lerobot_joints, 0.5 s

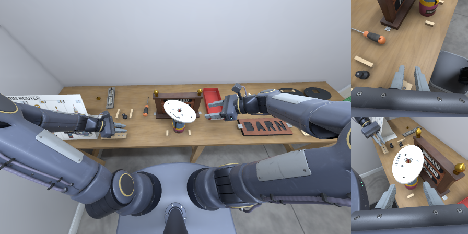R joints 88 -9 62 124 48 63 62, 368 -185 281, 33 71 -62, 90 -43 0, 60. L joints 18 20 -20 119 40 46 38, 383 281 121, 26 -55 -79, -94 -32 -9, 22. Torso joints 587. Base. Head -3 56. Camera 42 -4 729, 55 -3 -83, -6 -100 0
{"right_j1.pos": 88.2, "right_j2.pos": -9.2, "right_j3.pos": 62.4, "right_j4.pos": 123.9, "right_j5.pos": 48.4, "right_j6.pos": 63.1, "right_j7.pos": 61.6, "right_grip.pos": 54, "left_j1.pos": 17.6, "left_j2.pos": 20.2, "left_j3.pos": -20.4, "left_j4.pos": 118.7, "left_j5.pos": 40.5, "left_j6.pos": 46.0, "left_j7.pos": 37.8, "left_grip.pos": 20, "t1.pos": 587.3, "forward.pos": 0.0, "left.pos": 0.0, "turn_left.pos": 0.0, "pan.pos": -3.2, "tilt.pos": 56.3}

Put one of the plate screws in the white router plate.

{"right_j1.pos": 88.2, "right_j2.pos": -9.2, "right_j3.pos": 62.4, "right_j4.pos": 123.9, "right_j5.pos": 48.4, "right_j6.pos": 63.1, "right_j7.pos": 61.6, "right_grip.pos": 54, "left_j1.pos": 38.9, "left_j2.pos": 33.3, "left_j3.pos": -20.4, "left_j4.pos": 108.6, "left_j5.pos": 56.4, "left_j6.pos": 58.0, "left_j7.pos": 24.9, "left_grip.pos": 20, "t1.pos": 587.4, "forward.pos": 0.0, "left.pos": 0.1, "turn_left.pos": 0.0, "pan.pos": -3.2, "tilt.pos": 56.3}
